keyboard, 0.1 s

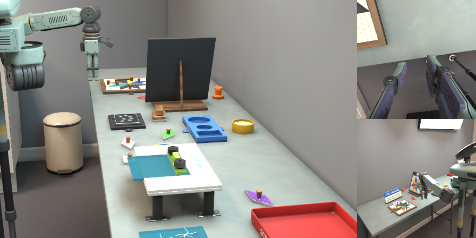R -340 486 2135, 1 100 1, 3 1 -100, 34. Base. Camera 589, 0 30 95, 100 -1 0

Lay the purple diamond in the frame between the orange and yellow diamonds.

> a8 s9
